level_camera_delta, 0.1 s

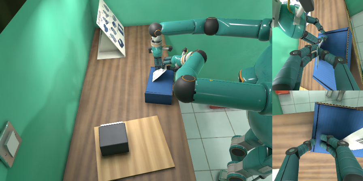R 81 817 1077, 7 100 1, -1 1 -100, 9, tips 0 -13 145, 12 14 147, -12 13 146. L 111 755 995, -56 60 57, 70 71 -5, 0, tips 0 6 144, 12 -5 145, -12 -4 146. Base. Camera 907, -4 68 73, 100 6 0

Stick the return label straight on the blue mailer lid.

R500502500500500500501t500498501i500500500m500500501 L498489500503501517500t500486493i500514493m500514493 B500500500
